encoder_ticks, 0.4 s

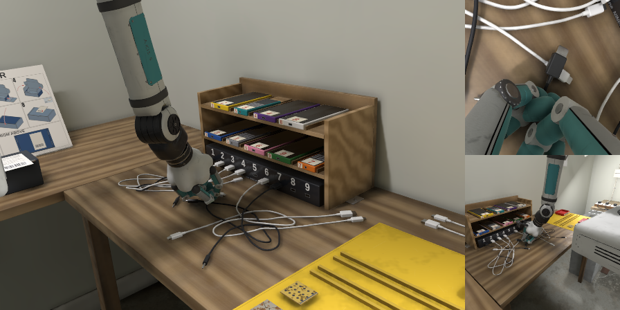R joints -4 45 125 -31 -24 114, 567 94 13, 49 25 -84, 25 -96 -14, 2, tips 0 -5 142, -21 7 91, 5 6 146, 14 2 116, 10 -10 115. Torso joints 727. Base. Camera 159 -779 459, 45 82 -34, 86 -50 -7
1997,2555,3474,1694,1772,3349,2,0,-5,142,-21,7,91,5,6,146,14,2,116,10,-10,115,727,0,0,2048

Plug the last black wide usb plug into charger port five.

1998,2555,3475,1694,1771,3348,0,0,-3,140,-20,6,94,3,4,144,13,-3,112,13,-6,111,727,0,0,2048
